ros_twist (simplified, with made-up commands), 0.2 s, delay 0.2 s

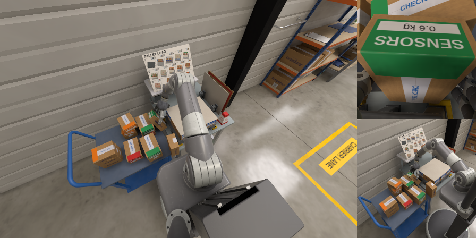R 642 40 121, -28 52 -81, 93 -8 -37, 129, tips 0 -77 176, 30 75 178, 0 75 178, -30 75 178. Base. Camera 5 126 1003, 51 -24 -82, -42 -91 0

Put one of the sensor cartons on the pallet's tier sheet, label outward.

twist: {linear: {x: -0.007, y: 0.006, z: -0.015}, angular: {x: 0.00, y: 0.00, z: 0.00}}
gripper: {position: 0.117}
thumb: {thumb_x: 0.000, thumb_y: 0.046, thumb_z: 0.002}
index: {index_x: 0.000, index_y: -0.041, index_z: 0.001}
middle: {middle_x: 0.000, middle_y: -0.044, middle_z: 0.001}
ring: {ring_x: 0.000, ring_y: -0.043, ring_z: 0.001}
cmd_vel: {linear: {x: 0.000, y: 0.000}, angular: {z: 0.00}}
